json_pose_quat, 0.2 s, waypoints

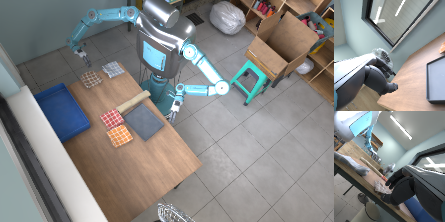R 420 -392 37, 19 67 -72, 20 69 69, 25, tips 15 27 124, 21 67 125, 4 67 126. L 426 379 114, 59 26 -77, -70 -31 -64, 28, tips 15 -25 125, 21 -68 125, 4 -68 125. Base. Camera 1124 619 1505, -46 -19 -87, -59 80 13
{"right": {"position": [0.420, -0.392, 0.037], "rotation": [0.052, 0.130, 0.918, 0.371], "gripper": 0.025, "thumb": [0.015, 0.027, 0.124], "index": [0.021, 0.067, 0.125], "middle": [0.004, 0.067, 0.126]}, "left": {"position": [0.426, 0.379, 0.114], "rotation": [0.285, -0.788, 0.513, -0.187], "gripper": 0.028, "thumb": [0.015, -0.025, 0.125], "index": [0.021, -0.068, 0.125], "middle": [0.004, -0.068, 0.125]}, "base": [0.000, 0.000, 0.000]}

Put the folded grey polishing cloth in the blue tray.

{"right": {"position": [0.397, -0.390, 0.040], "rotation": [0.052, 0.130, 0.916, 0.375], "thumb": [0.016, 0.026, 0.124], "index": [0.021, 0.066, 0.125], "middle": [0.004, 0.066, 0.126]}}
